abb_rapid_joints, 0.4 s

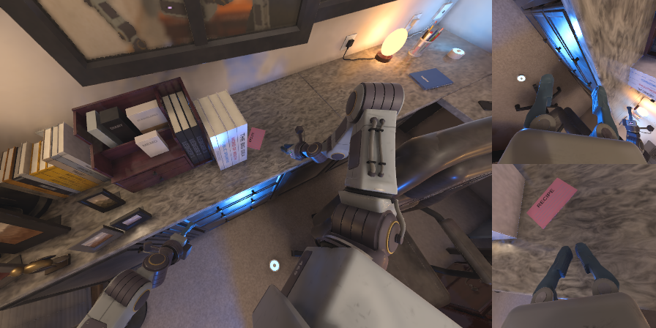R joints 133 52 -43 116 -47 27 121, 316 -475 859, 71 -14 -69, -23 -97 -4, 6. L joints 97 33 55 109 26 8 -2, 387 60 851, 23 -49 -84, 25 -81 54, 59. Torso joints 482. Base. Head -51 64. Camera 200 -48 1504, 28 -34 -90, -77 -64 0
T_ROB_R: MoveAbsJ [132.7,51.6,-43.5,116.0,-46.7,26.9,121.0], vmax, fine, tool0;
T_ROB_R: g_MoveTo 5.6;
T_ROB_L: MoveAbsJ [96.9,33.1,55.4,109.4,26.3,7.9,-1.9], vmax, fine, tool0;
T_ROB_L: g_MoveTo 59.0;
Set_torso [481.6];
Set_base [0.0,0.0,0.0];
Set_head [-50.6,63.6];

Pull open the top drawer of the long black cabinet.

T_ROB_R: MoveAbsJ [134.0,38.8,-30.6,129.8,-28.6,39.0,132.9], vmax, fine, tool0;
T_ROB_R: g_MoveTo 0.2;
T_ROB_L: MoveAbsJ [82.0,13.3,44.6,96.1,11.3,32.3,-30.4], vmax, fine, tool0;
T_ROB_L: g_MoveTo 56.0;
Set_torso [482.8];
